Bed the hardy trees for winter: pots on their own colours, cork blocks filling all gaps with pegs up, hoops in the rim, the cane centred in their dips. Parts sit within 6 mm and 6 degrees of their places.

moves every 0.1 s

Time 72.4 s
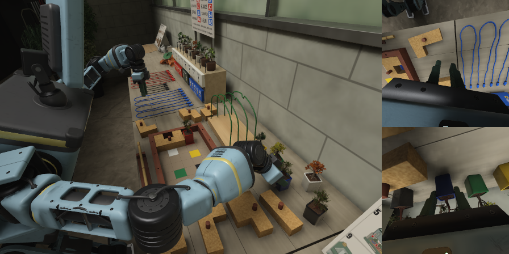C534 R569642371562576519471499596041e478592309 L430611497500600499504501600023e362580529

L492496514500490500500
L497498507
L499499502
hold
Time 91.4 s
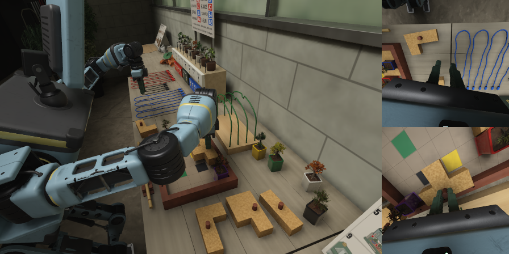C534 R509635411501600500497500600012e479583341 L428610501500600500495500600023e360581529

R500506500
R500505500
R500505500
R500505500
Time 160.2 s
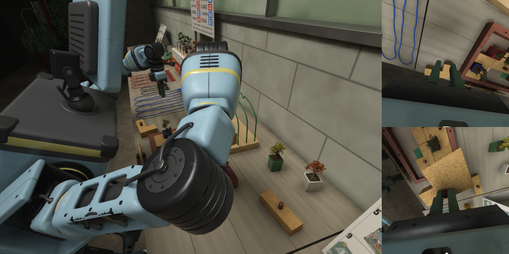C534 R509589370501600498599500513012e497554298 L456610486500600499542499409023e391585518

R457500533500529500500
R457501534500530500500
R458500534500530500500
R458500533500529500500e493488533
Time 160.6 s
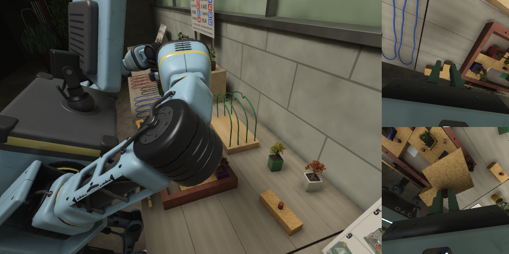C534 R491589385500600498595500469012e494546311 L456610486500600499542499409023e391585518

R458502533500530499500e496495535
R460511532500532499500e498501536
R463521529501533500500e500507534
R470533523501533500500e501509527
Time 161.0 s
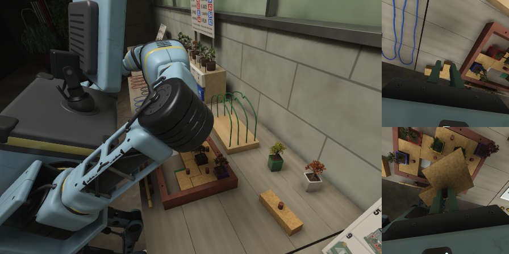C534 R476593398500600498575499434012e493546326 L456610486500600499542499409023e391585518

R478542517500532500500e500506521
R484549512500531500500e499505518
R487550510501530500500
R489548509501527500500
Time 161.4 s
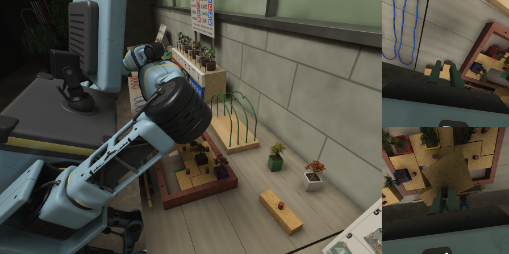C534 R467612405499600498537499407012e493549335 L456610486500600499542499409023e391585518

R490543507500524500500
R492531505500518499500
R495519503500511499500
R498508502500505500500
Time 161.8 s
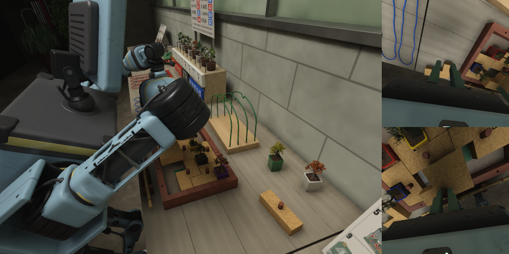C534 R463628408499600499506499400012e492551341 L456610486500600499542499409023e391585518

hold
hold
hold
R500501500500500499500
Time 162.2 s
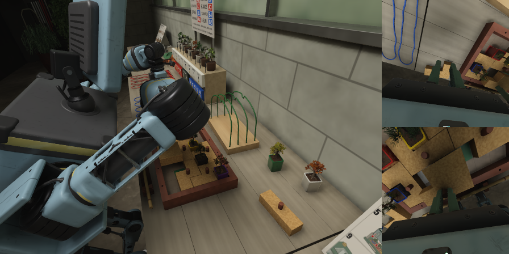C534 R462629409498600499503500400012e492552342 L456610486500600499542499409023e391585518

R499503501501499498500
R498504502502499498500
R499504501
R499505500
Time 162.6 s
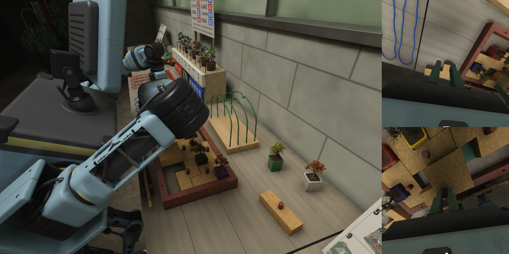C534 R462631409501600501504501400012e492552342 L456610486500600499542499409023e391585518

R499506500
R500506500
R500505500
R500505500
